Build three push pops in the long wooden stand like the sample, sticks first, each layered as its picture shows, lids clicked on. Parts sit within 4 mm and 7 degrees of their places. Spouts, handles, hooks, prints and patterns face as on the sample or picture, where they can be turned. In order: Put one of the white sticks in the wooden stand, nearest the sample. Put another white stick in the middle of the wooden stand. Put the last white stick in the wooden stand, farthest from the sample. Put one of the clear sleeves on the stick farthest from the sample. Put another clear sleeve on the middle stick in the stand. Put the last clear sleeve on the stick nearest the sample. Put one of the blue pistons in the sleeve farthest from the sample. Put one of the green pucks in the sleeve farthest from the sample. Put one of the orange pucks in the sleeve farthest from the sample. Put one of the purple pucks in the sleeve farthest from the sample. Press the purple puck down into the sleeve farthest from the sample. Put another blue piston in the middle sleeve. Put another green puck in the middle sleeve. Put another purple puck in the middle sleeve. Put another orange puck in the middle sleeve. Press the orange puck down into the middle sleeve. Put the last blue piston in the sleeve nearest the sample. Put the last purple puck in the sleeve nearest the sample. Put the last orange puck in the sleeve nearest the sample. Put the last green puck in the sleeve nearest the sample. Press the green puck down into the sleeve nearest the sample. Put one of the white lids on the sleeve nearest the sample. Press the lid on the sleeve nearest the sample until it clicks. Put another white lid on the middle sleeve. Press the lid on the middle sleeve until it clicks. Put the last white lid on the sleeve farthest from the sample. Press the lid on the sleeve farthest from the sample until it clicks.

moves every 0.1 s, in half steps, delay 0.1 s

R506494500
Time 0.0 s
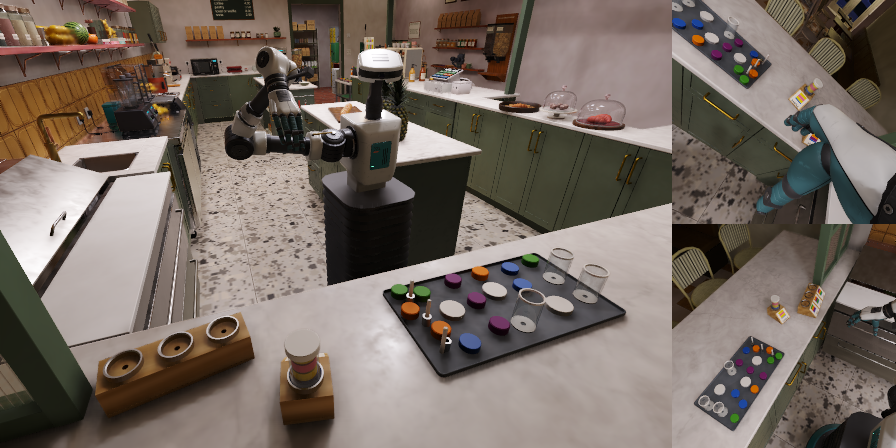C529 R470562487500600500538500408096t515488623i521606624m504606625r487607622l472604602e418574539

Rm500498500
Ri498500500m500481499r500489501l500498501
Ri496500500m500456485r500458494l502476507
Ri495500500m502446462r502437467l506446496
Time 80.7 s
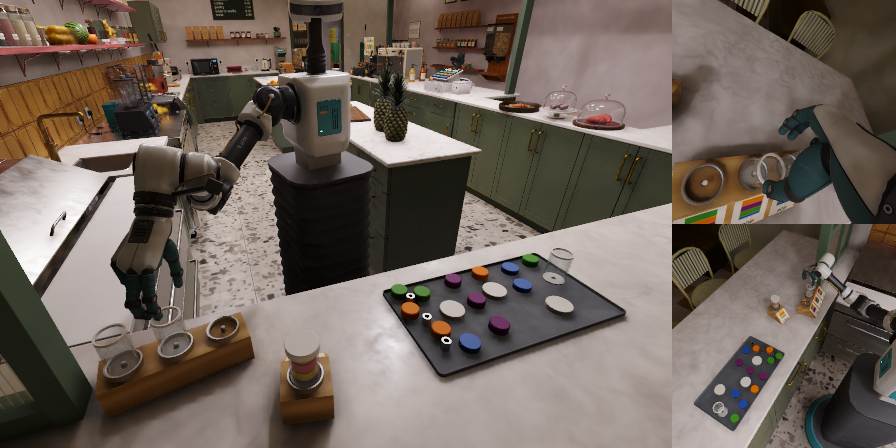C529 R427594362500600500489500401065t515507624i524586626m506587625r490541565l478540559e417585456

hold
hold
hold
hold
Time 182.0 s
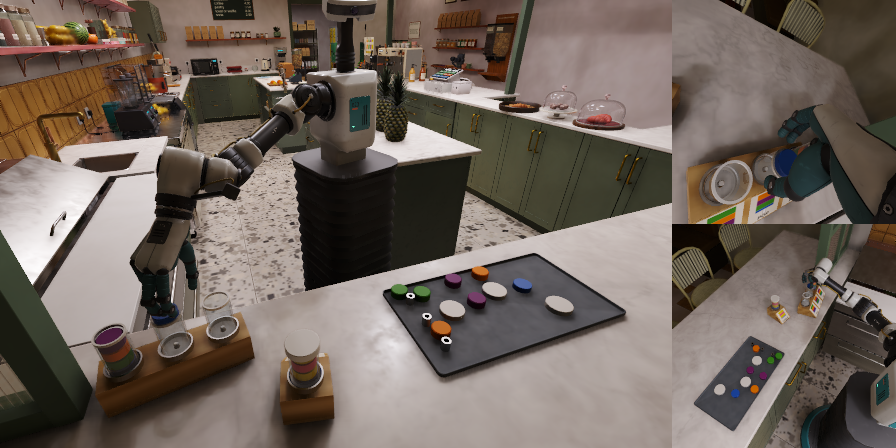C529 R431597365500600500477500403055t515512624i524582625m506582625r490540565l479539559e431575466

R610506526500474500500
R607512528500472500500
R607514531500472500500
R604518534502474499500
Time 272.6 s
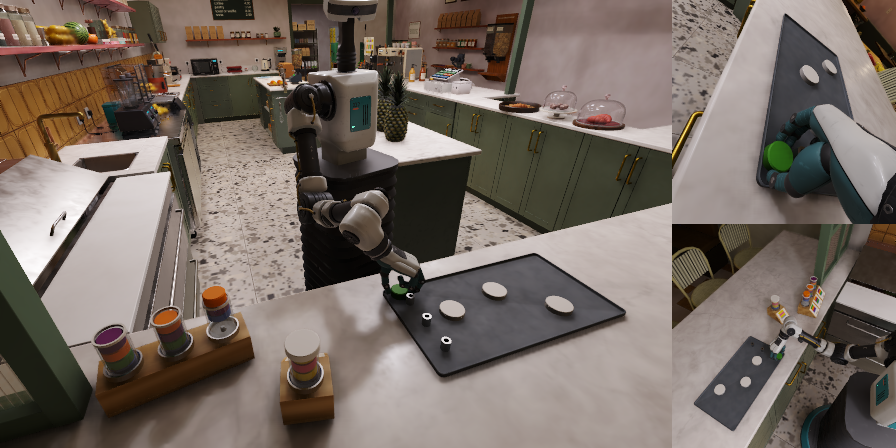C529 R538638416500600500600500504038t515519625i524572625m507573625r490541566l478539559e484611482

Rt501506499i500498500m500498500
Rt501514498i499495499m499496499r500500497l501501498
Rt501514497
Ri499495499m500496498r500500497l501501497
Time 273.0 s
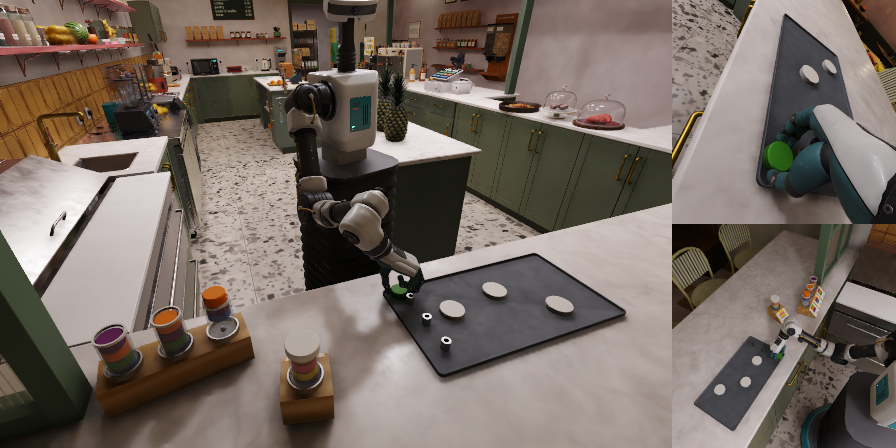C529 R538638416500600500600500504036t515520624i524571625m506572626r490541564l479539558e484611482

R498486501t501513498i499492499m500493498r500500497
R493466498500502500500l500500498
R474446491500508500500i499492498r500500497l500500498
R449436481500516500500t501514497l500500498
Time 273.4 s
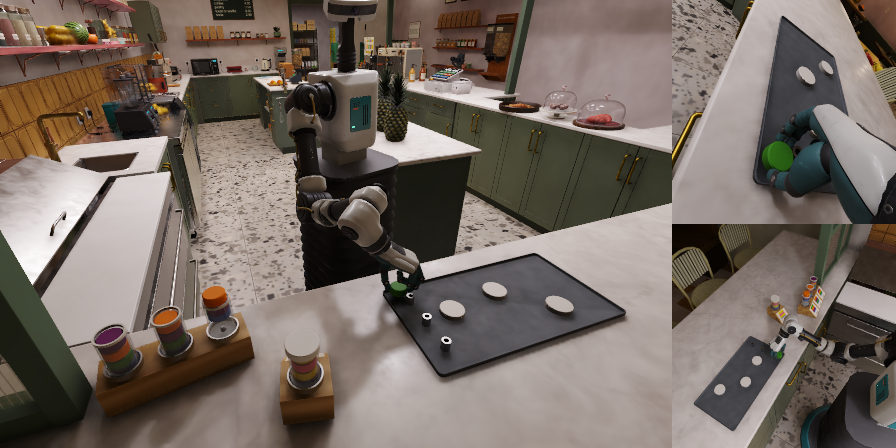C529 R537634416500600500600500503036t515520625i524571626m506571625r490541561l479540555e483611481

R427434471500522500500t501515497r500501497l500501498
R417436466500524500500l500501498
R413440465500524500500t501516497m500493498r500501498l500501498
R412442463500524500500i499492499r499501498l500501498
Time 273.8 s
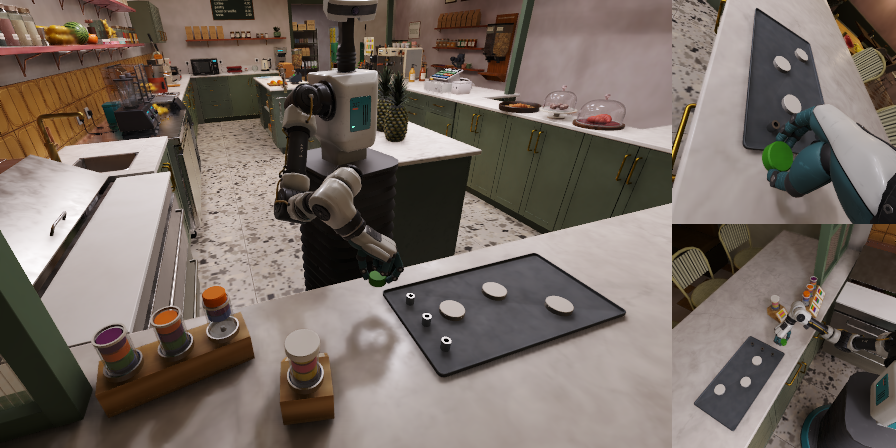C529 R521620409500600500599500487036t515521625i524571625m506571625r490542558l478541553e468606475

R412444463500526500500
R409444463500526500500r500501499
R408446461500526500500t501517496m500492497
R408448461500526500500
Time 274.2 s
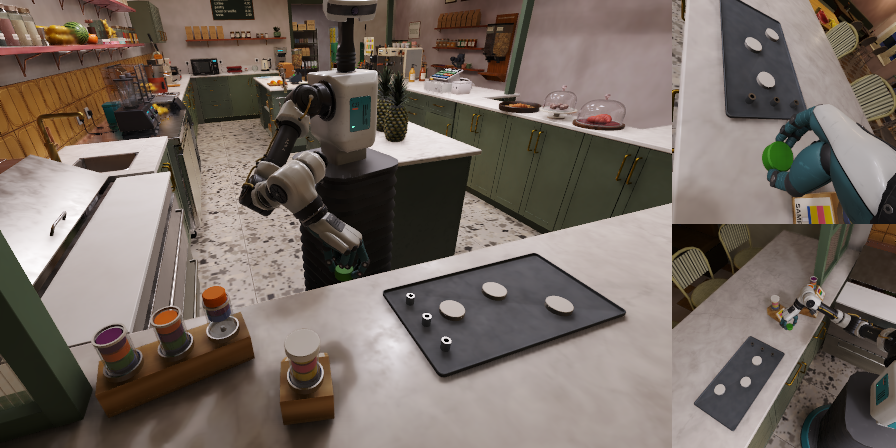C529 R501609400500600500595500468035t515521625i524571626m506571625r490542556l478542551e447595470

R406450460500526500500i499491498
R408454461500526500500
R405454461498526501500
R405456461498526501500
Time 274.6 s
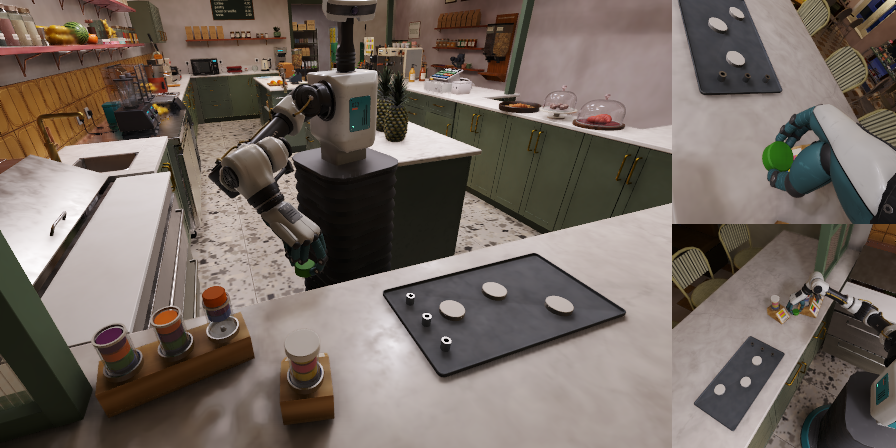C529 R481599391500600500587500450035t515521624i524571626m506571625r490543556l478542551e430579470

R403460460500526500500
R402464458500526500500
R402470458498524501500
R402482458498522501500
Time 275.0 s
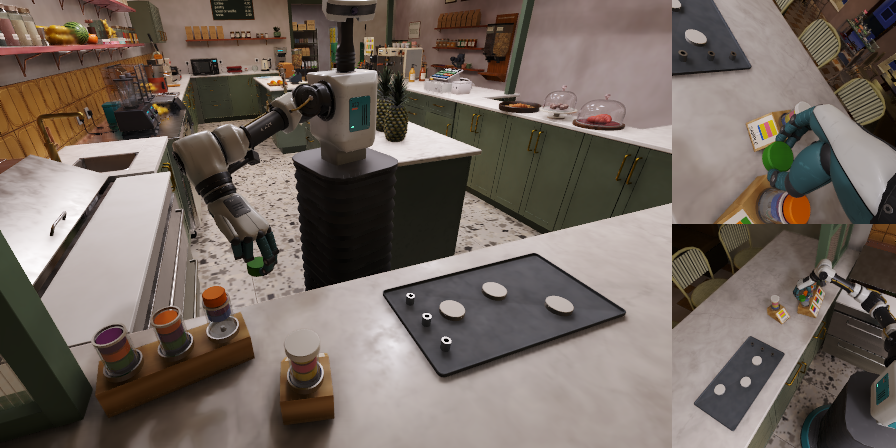C529 R459591382500600500576500435035t515521624i524571626m506571625r490543556l478542551e421567470

R416496465498518501500
R437510473498512501500
R464512486
R486506496
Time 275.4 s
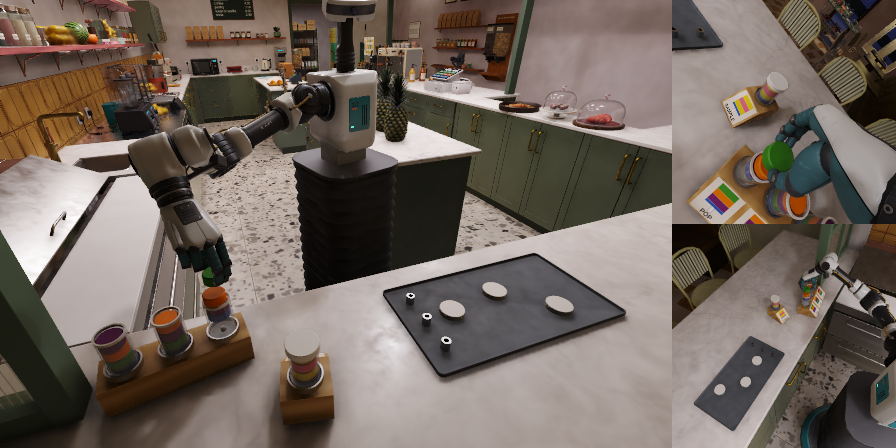C529 R443592375500600500568500426035t515521624i524571626m506571625r490543556l478542551e422565469

hold
hold
hold
hold
